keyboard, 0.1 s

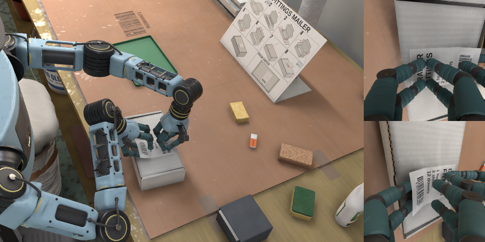R -43 972 748, 51 84 18, 79 -54 27, 26, tips 18 -22 130, 19 20 131, -19 19 131, -19 -23 131. L 29 981 771, -23 97 -8, -92 -24 -30, 0, tips 19 10 131, 19 -5 129, -19 -4 130, -19 10 131. Base. Camera 1061, 6 75 66, 100 -8 0

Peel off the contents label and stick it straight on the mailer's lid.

R> x1 thumb 0 5 0 index 0 -5 -2 middle 0 -4 -2 ring 0 7 -1 L> z12 index 0 -1 1 middle 0 -2 0
